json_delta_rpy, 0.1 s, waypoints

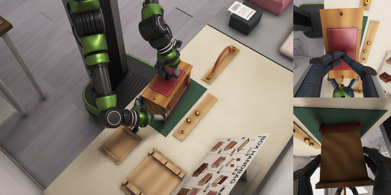R 415 -311 872, 0 81 -59, -100 0 0, 95, tips 0 -56 146, 12 56 147, -12 56 147. L 415 -210 971, -2 1 -100, 99 -12 -2, 4, tips 0 11 146, 12 -9 146, -12 -10 146. Base. Camera 763 -846 2039, -29 41 -86, 85 52 -4

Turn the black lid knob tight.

{"right": {"position": {"x": 0.1, "y": 0.0, "z": 0.2}, "rotation": {"roll": 0.0, "pitch": 0.1, "yaw": 0.1}, "grip": 0.63, "thumb": {"thumb_x": 0.0, "thumb_y": 12.1, "thumb_z": 1.0}, "index": {"index_x": 0.0, "index_y": -9.1, "index_z": 1.0}, "middle": {"middle_x": 0.0, "middle_y": -8.1, "middle_z": 1.1}}, "left": {"position": {"x": 1.6, "y": 0.2, "z": 1.2}, "rotation": {"roll": -0.5, "pitch": -1.6, "yaw": -36.2}, "grip": 0.04, "thumb": {"thumb_x": 0.0, "thumb_y": -0.1, "thumb_z": 0.0}, "index": {"index_x": 0.0, "index_y": -3.0, "index_z": 1.9}, "middle": {"middle_x": 0.0, "middle_y": -0.1, "middle_z": 0.2}}, "base": {"forward": 0.2, "left": 0.8, "turn_left": 0.0}}
